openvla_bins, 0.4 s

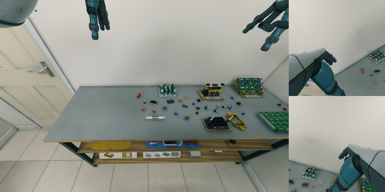R 441 -234 408, -28 55 79, 10 -80 59, 85, tips 21 -14 152, 22 129 153, 9 54 93. L -168 -258 399, 0 72 70, 2 70 -72, 119, tips 21 14 152, 30 -130 154, 6 -130 154. Base. Camera 646, 0 -72 -70

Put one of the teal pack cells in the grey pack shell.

147 136 158 142 111 145 183 128 128 128 128 128 128 128 128 128 128 128 128 128 128 128 255 128 128 128 128 128 128 128 128 128 128 128 128
